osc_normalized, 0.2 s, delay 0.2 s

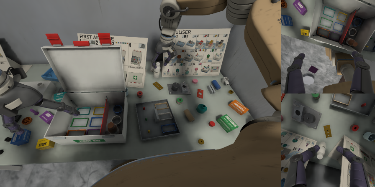R 513 -325 171, 7 0 -100, 1 100 0, 46, tips 0 -32 146, 0 31 147. L 311 171 261, 0 0 -100, 0 -100 0, 126, tips 0 75 146, 0 -74 147. Base. Camera 88 -29 567, 56 -23 -79, -38 -92 0

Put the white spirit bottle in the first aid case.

[0.154, -0.086, -0.014, 0.002, -0.096, 0.001, 0.24, 0.000, 0.000, 0.000, 0.000, 0.000, 0.000, 0.001, -0.003, 0.000, 0.000, 0.000, 0.000, -1.00, 0.000, 0.000, 0.000, 0.000, 0.000, 0.000, 0.000, 0.000, 0.000]
